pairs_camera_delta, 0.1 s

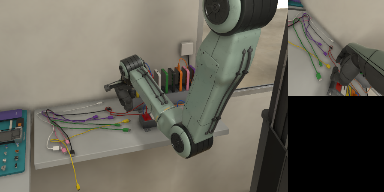R -74 47 1351, 13 85 51, -37 -44 82, 7, tips 22 37 129, 24 76 130, 8 52 90, -14 48 79. Camera 1612, -1 -88 -47

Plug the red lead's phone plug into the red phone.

position x=-10 y=+3 z=+21 rotation rx=-0.3 ry=+0.0 rz=+0.8 thumb thumb_x=+0 thumb_y=+0 thumb_z=+0 index index_x=+0 index_y=+1 index_z=+0 middle middle_x=+0 middle_y=+0 middle_z=+0 ring ring_x=+0 ring_y=+1 ring_z=+0
